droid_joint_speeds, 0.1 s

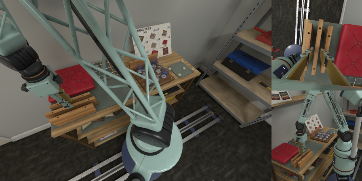R joints -12 22 134 0 24 -46, 537 108 132, 0 0 -100, 84 -53 0, 34. Torso joints 108. Base. Head -58 54. Camera 19 148 687, 31 -50 -81, -85 -53 0

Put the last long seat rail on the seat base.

[0.00, 0.16, 0.07, 0.00, -0.23, -0.01, 0.81, 0.000, 0.000, 0.000, 0.00, 0.00, 0.00]
